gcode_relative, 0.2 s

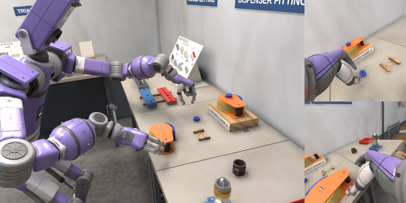R 544 -174 874, 54 52 -66, 74 -67 8, 84, tips 15 -3 124, 21 96 125, 4 97 125, -13 97 122. L 704 104 902, 7 -19 -98, -99 -12 -5, 14, tips 16 -26 125, 16 -68 126, 7 -43 74, -10 -40 66. Camera 606 -928 1390, -6 91 -42, 100 3 -8

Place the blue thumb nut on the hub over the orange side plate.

T1 G91 G1 X-4.3 Y-7.6 Z-8.2 A5.4 B-1.5 C-5.7 S84.8
T2 G91 G1 X14.0 Y-6.5 Z-13.4 A6.2 B2.1 C-3.6 S14.2
